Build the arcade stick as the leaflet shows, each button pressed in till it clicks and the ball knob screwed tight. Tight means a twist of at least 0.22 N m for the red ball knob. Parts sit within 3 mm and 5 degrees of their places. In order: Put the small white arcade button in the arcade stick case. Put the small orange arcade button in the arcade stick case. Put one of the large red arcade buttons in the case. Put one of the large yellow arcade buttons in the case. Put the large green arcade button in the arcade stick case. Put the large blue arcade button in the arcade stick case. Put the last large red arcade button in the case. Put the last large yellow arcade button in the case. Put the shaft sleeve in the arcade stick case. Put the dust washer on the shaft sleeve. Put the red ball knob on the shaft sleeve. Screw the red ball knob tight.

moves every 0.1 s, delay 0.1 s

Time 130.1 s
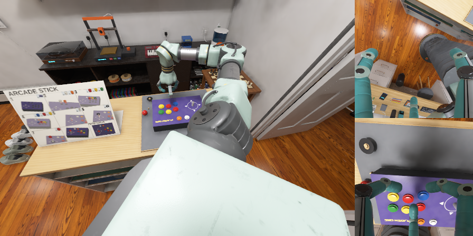C552 R486620392500600500595500469048t500468633i528516633m472516632e552557366 L394533228500600500546500589142t500582647i571459647m429459647e399500162 E438552

R434498523501503500500
R438504522501503500500
R444515519501503500500
R458524514
R475529508
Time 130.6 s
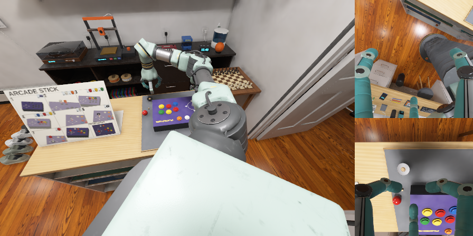C552 R460622402500600499593499464048t500468633i528516633m472516632e522566370 L394533228500600500546500589142t500582647i571459647m429459647e400500162 E438552

R490524504
R498515501
hold
hold
hold
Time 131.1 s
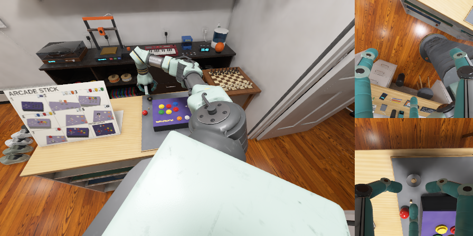C552 R453631405500600500593500463048t500468633i528516633m472516632e514571368 L394533228500600500546500589142t500582647i571459647m429459647e400500162 E438552

R500498498
R500500498
R501508498
R501519497
R501527497
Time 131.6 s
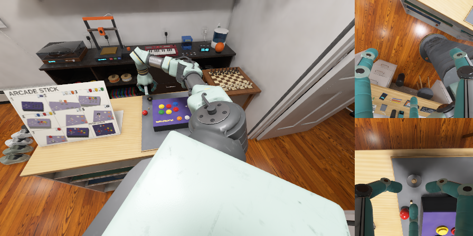C552 R453632405500600500593500463048t500468633i528516633m472516632e514571368 L394533228500600500546500589142t500582647i571459647m429459647e400500162 E438552

R500529498
R500526498
R501519499
R501511498
hold
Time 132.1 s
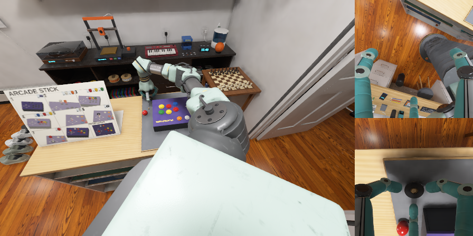C552 R453643405500600500593500463048t500468633i528516633m472516632e512577366 L394533228500600500546500589142t500582647i571459647m429459647e400500162 E438552

R501500498
Rt500504500i496498500m504498500
Rt500505500i495498500
Ri496498500m504498500
Rt500506500i496498500m504498500
